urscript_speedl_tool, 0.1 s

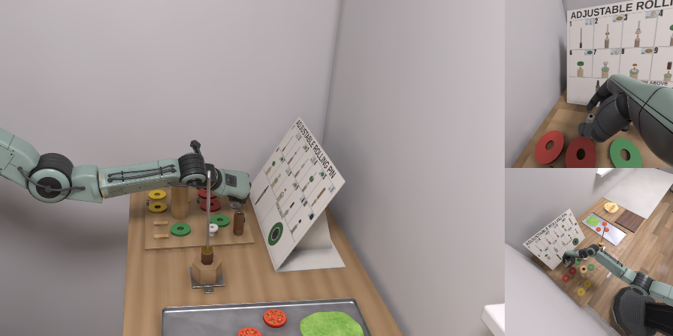R -19 780 1340, -8 76 64, 99 0 13, 18, tips 20 30 148, 20 82 150, 8 52 90, -13 48 80. Camera 1643, 3 46 89, 100 -6 0

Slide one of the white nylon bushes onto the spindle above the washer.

speedl(in_tool([-0.026, 0.013, -0.016, 0.00, 0.00, 0.00]), a=5)
rq_move(215)
set_thumb([0.000, 0.000, 0.000])
set_index([0.000, 0.000, 0.000])
set_middle([0.000, 0.000, 0.000])
set_ring([0.000, 0.000, 0.000])
